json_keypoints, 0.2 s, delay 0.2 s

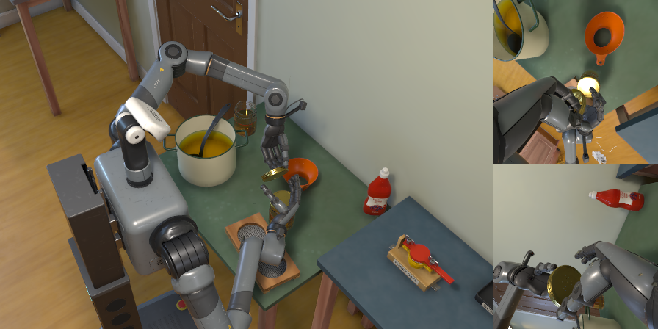R 486 -7 231, 8 88 46, 98 0 -18, 96, tips 17 -13 122, 29 106 123, 6 107 124, -18 107 121. L 512 20 281, -11 -86 -50, 22 -51 83, 0, tips 17 -39 123, 24 -58 124, 6 -51 124, -13 -52 121. Base. Camera -177 -966 1644, 32 57 -75, 88 -48 1
{"right": {"points": [475.9, -112.4, 175.2, 428.7, -6.8, 241.3, 542.7, -6.3, 220.2], "thumb": [16.9, -12.7, 121.9], "index": [29.1, 106.4, 123.1], "middle": [5.6, 106.9, 124.1], "ring": [-18.0, 106.7, 121.1]}, "left": {"points": [525.1, 122.9, 341.6, 513.8, 14.9, 289.6, 509.3, 25.2, 273.0], "thumb": [16.9, -38.6, 122.8], "index": [24.5, -57.6, 124.2], "middle": [5.6, -50.7, 123.6], "ring": [-13.0, -52.3, 121.1]}, "base": [0.0, 0.0, 0.000]}

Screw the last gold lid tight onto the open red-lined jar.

{"right": {"points": [474.5, -100.6, 182.0, 429.9, 1.3, 255.5, 538.9, 10.8, 216.8], "thumb": [17.0, -12.6, 122.0], "index": [29.3, 107.2, 122.7], "middle": [5.6, 107.1, 124.1], "ring": [-18.1, 107.5, 121.4]}, "left": {"points": [525.1, 122.9, 341.7, 513.8, 14.9, 289.7, 509.3, 25.2, 273.1], "thumb": [18.1, -53.7, 116.9], "index": [23.5, -48.1, 120.8], "middle": [5.6, -48.1, 122.4], "ring": [-13.1, -49.0, 119.8]}}
